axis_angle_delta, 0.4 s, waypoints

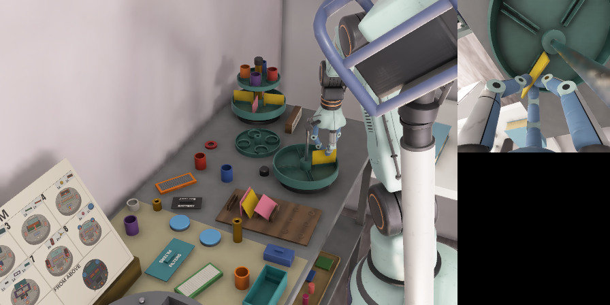R 198 -372 95, 0 4 -100, 49 -87 -4, 2, tips 0 -11 146, 6 4 146, -7 4 146. Base. Camera -8 947 1025, 30 -76 -58, -94 -35 -3

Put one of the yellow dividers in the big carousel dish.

position: 0.0 0.0 -0.9; gripper: 0.0; thumb: 0.0 0.9 -0.4; index: -0.5 -0.8 -0.4; middle: 0.5 -0.7 -0.4
base: 0.0 0.0 0.0
